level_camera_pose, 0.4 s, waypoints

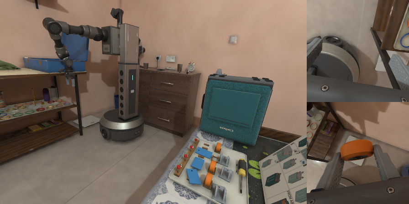R -661 -54 2039, -64 77 -2, -4 -1 100, 49. L -788 284 1343, 0 100 0, -80 0 61, 110. Base. Camera 959, 2 29 96, 100 -6 0
R335486760436577498496499600049 L303571586500600500420500561110 B500500500

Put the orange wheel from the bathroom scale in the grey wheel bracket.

R334487760436577498496499600039 L303572585501600500420500561110 B485500491
